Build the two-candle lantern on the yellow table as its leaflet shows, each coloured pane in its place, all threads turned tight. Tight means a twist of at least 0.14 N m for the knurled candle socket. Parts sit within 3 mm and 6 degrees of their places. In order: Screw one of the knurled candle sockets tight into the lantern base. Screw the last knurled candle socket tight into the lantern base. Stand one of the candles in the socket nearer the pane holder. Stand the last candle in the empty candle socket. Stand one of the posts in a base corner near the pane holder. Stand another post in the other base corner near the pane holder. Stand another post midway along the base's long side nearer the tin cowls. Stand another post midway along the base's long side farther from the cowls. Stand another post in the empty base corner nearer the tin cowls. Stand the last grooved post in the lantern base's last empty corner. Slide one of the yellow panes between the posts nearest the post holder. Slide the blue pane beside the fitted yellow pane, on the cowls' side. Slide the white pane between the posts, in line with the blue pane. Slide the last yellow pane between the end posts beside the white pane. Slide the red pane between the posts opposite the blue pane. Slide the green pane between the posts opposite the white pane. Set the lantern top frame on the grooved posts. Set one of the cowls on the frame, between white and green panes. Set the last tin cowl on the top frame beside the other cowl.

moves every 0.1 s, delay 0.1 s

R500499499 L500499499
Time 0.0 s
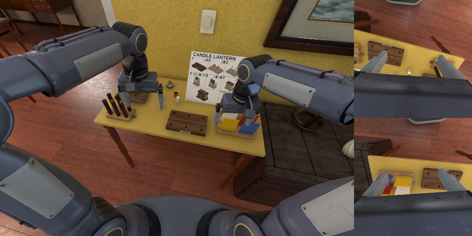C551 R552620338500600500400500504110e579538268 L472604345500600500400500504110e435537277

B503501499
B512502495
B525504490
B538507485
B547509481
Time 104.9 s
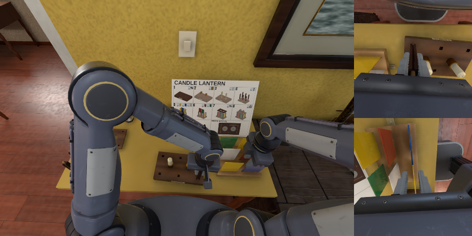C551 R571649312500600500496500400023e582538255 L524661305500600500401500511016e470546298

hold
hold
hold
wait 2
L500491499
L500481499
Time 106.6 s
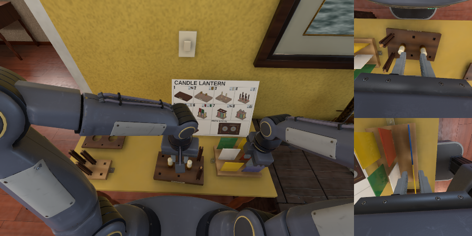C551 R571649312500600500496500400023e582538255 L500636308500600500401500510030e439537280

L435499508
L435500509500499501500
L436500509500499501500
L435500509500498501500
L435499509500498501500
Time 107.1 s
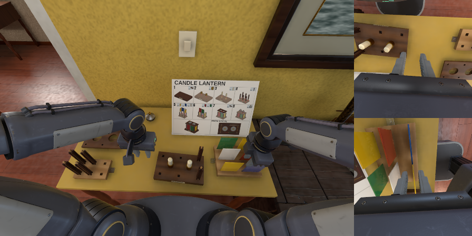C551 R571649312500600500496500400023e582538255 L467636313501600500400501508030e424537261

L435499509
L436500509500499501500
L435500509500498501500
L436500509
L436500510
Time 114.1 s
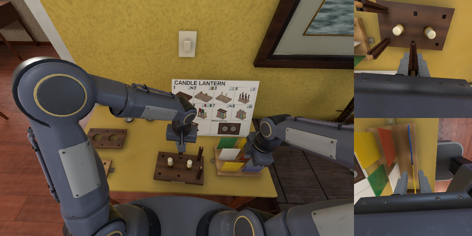C551 R571649312500600500496500400023e582538255 L505651328500600500401500511016e454542296

L499518499
L499515499
L500512499
L499510499
L499506499
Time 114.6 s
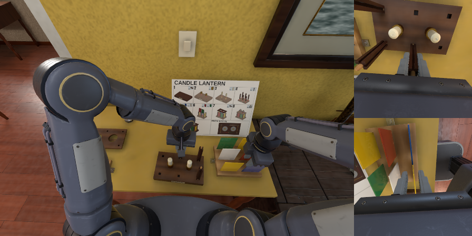C551 R571649312500600500496500400023e582538255 L505659328500600500401500511016e458545300

hold
hold
L500501499500500500514
hold
hold
hold
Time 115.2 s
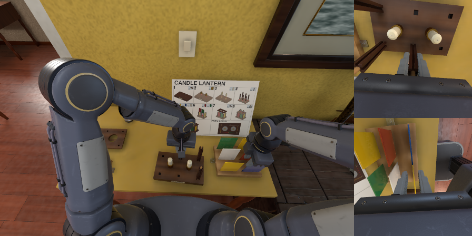C551 R571649312500600500496500400023e582538255 L505661328500600500401500511016e459546300

L499499499
hold
hold
hold
hold
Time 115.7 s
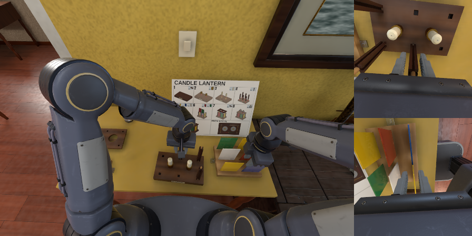C551 R571649312500600500496500400023e582538255 L505661328500600500401500511030e459546300

L499491499
L499480499
L500465499
L498456499
L490454498
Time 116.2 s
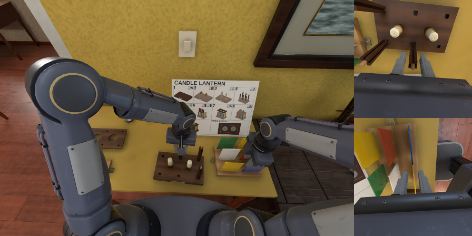C551 R571649312500600500496500400023e582538255 L505653328500600500401500511030e455543296

L479460495
L462473493
L449487490500499500500
L440495489
L435498488500499500500
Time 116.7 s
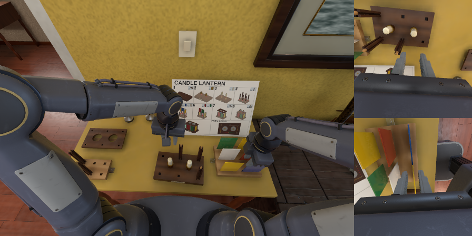C551 R571649312500600500496500400023e582538255 L491637326500600500401500510030e440537282

L433500487500498501500
L433500487500498501500
L432500487500498501500
L433500487
L432500487500498501500
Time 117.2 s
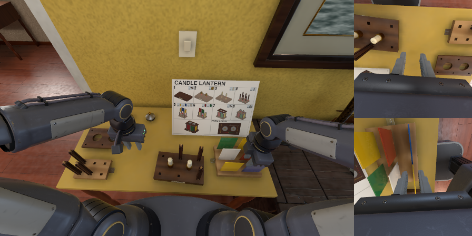C551 R571649312500600500496500400023e582538255 L457636320501600500400501508030e424537261

L432500487
L432500487499498501500
L433500488
L436503489500499501500
L443508490500499501500
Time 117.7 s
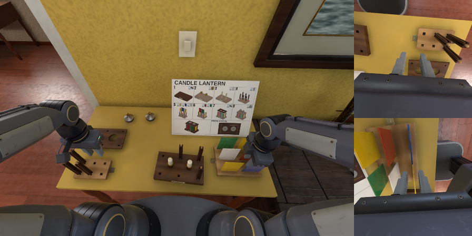C551 R571649312500600500496500400023e582538255 L422636313501600500400501505030e423538245

L456522492500499501500
L469536495
L483546498
L494547499
L499538499
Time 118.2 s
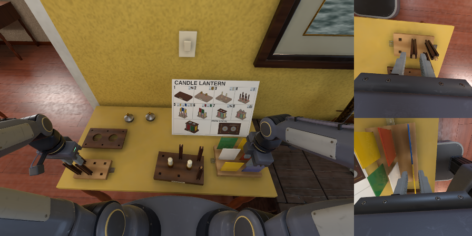C551 R571649312500600500496500400023e583538255 L402650309501600500400501504030e423537257

L500526500
L500513500
hold
L500500499
hold
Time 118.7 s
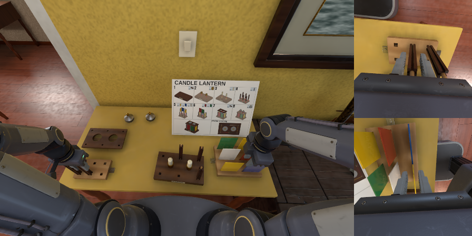C551 R571649312500600500496500400023e583538255 L402662309500600500400500504030e422539270

L500500499500499500477
hold
L500499499500500500500
hold
hold
hold
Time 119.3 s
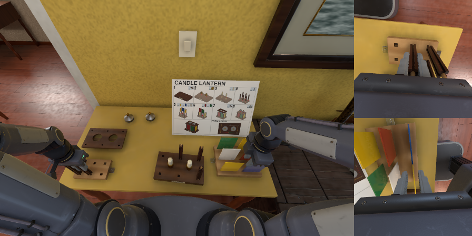C551 R571649312500600500496500400023e583538255 L402662309500600500400500503016e422539270

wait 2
L500492500
L501482500
L504471499
L510465498
L523468498
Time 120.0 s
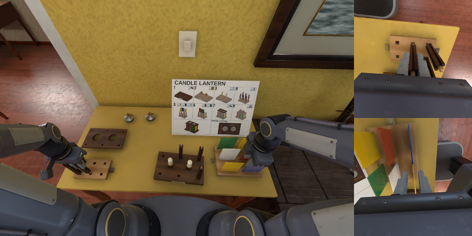C551 R571649312500600500496500400023e583538255 L402656309500600500400500503016e423538262

L537476498500501500500
L550487498
L558495498500501499500
L563499497500501499500
L563500497500502499500
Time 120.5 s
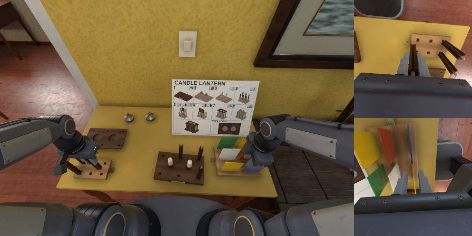C551 R571649312500600500496500400023e583538255 L423645309499600500400499504016e423538248

L564500497
L565500498500502499500
L566500498500502499500
L566500498499502499500
L566500497
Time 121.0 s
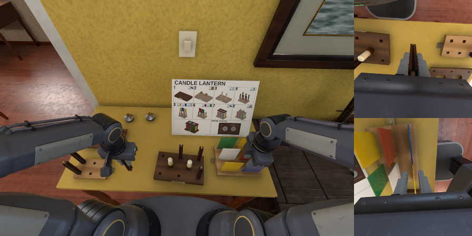C551 R571649312500600500496500400023e582538255 L456645308499600501400499507016e423537257

L565501497500502498500
L564500497
L563500498500501499500
L556500498
L545501498500501499500
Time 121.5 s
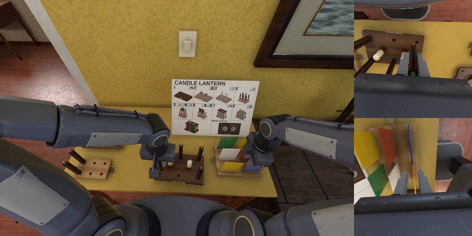C551 R571649312500600500496500400023e582538255 L489645307499600500400499510016e437536277

L530501498
L517502499
L507505499
L501509499
L499507499
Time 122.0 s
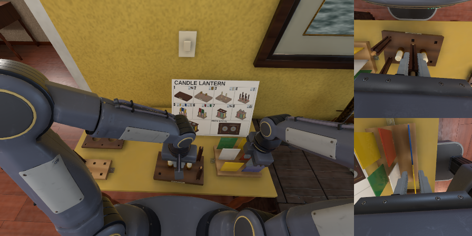C551 R571649312500600500496500400023e582538255 L503647307500600500401500511016e447537284

hold
hold
hold
L500505499
L500512499
L499517498
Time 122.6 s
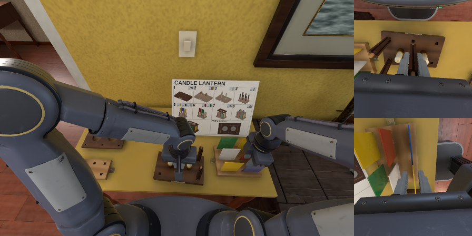C551 R571649312500600500496500400023e582538255 L503649307500600500401500511016e449538286

L499519498
L499517499
L499515499
L500512499
L500510499
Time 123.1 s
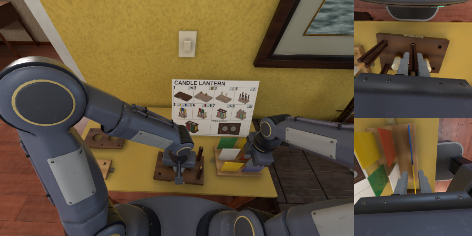C551 R571649312500600500496500400023e582538255 L503658307500600500401500511016e455540291

L499506499
hold
hold
L499500499500500500514
hold
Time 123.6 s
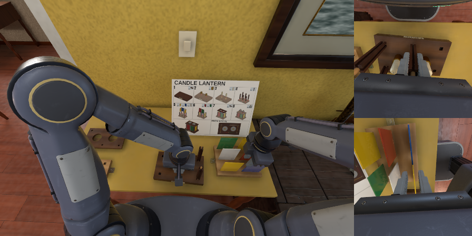C551 R571649312500600500496500400023e582538255 L503661307500600500401500511016e457541292

hold
hold
L500499499
hold
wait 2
L499491499
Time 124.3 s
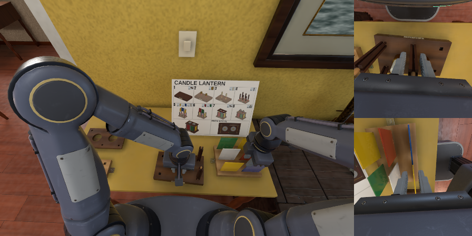C551 R571649312500600500496500400023e582538255 L503661307500600500401500511030e457541292

L499480499
L500466499
L498457499
L492455500
L483459502
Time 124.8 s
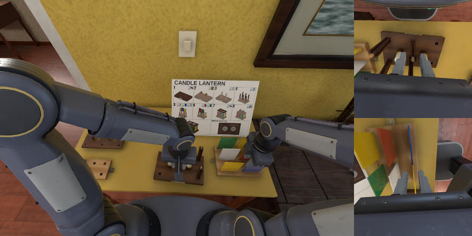C551 R571649312500600500496500400023e582538255 L502646307500600501401500511030e448538285

L468472504
L453485506
L441495507499499500500
L436499508
L434500508500498501500
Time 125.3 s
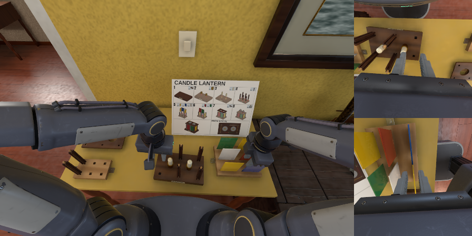C551 R571649312500600500496500400023e582538255 L481636310501600500400501510030e431536269

L433500509
L432500509501498501500
L432500509
L433500509500498501500
L432499510
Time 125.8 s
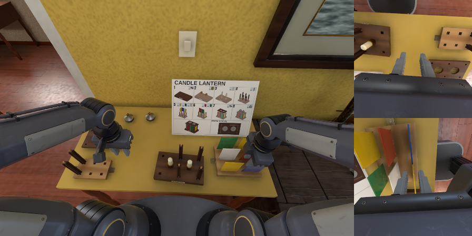C551 R571649312500600500496500400023e582538255 L446636315501600500400501507030e422538252

L433500509500499501500
L432500509500499501500
L433500509500498501500
L434500510
L439504509
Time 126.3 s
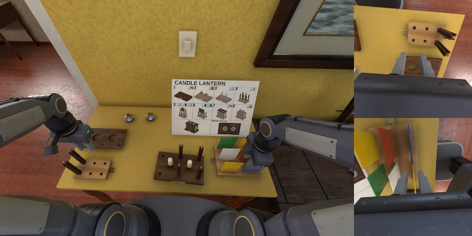C551 R571649312500600500496500400023e583538255 L412636319501600500400501504030e423537252

L446510508501499501500
L460523506
L474536504
L488545501500500501500
L496547500
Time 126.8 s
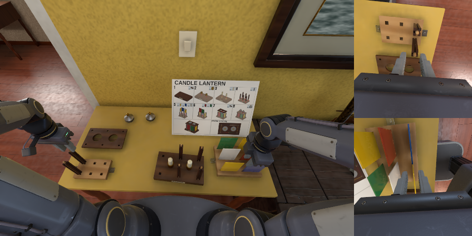C551 R571649312500600500496500400023e583538255 L390647322501600500400501503030e422539268

L500539499
L500526499
L500513499
hold
hold
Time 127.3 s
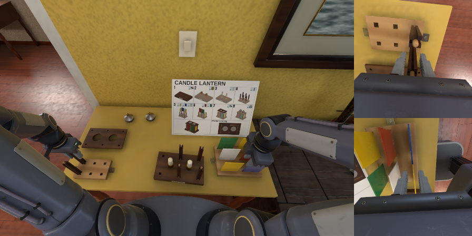C551 R571649312500600500496500400023e583538255 L390663322500600500400500503030e419544281

hold
hold
L501499499
hold
L501499499
hold
hold
L501499499500500500477
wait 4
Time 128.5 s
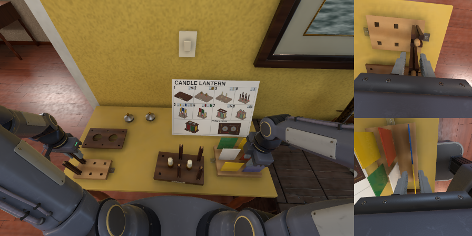C551 R571649312500600500496500400023e583538255 L390662322500600500400500503029e419544281

hold
hold
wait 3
L500491499
L501481499
L505469499
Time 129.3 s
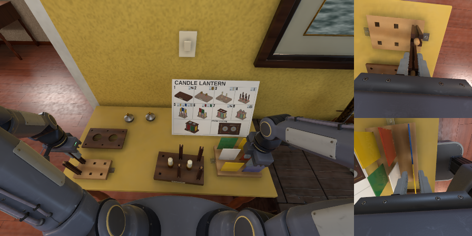C551 R571649312500600500496500400023e583538255 L390660322500600500400500503016e419543280

L512463500
L527467502
L541478503500501500500
L554488503
L563495504500502500500
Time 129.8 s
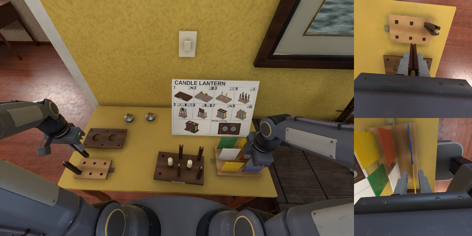C551 R571649312500600500496500400023e583538255 L403646324500600500400500504016e423538267

L565499504
L567500505500502499500
L567500505500502499500
L567500505500502499500
L568500505500502499500
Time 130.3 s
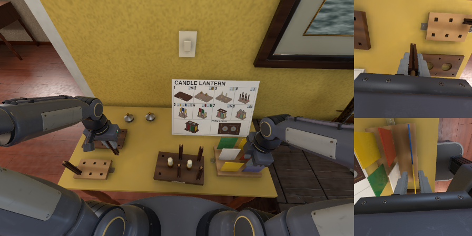C551 R571649312500600500496500400023e583538255 L437645327499600500400499507016e425537266

L567500505
L567499505500501499500
L566499505500502499500e530500526
L560499504e531500524
L549500503e527502520
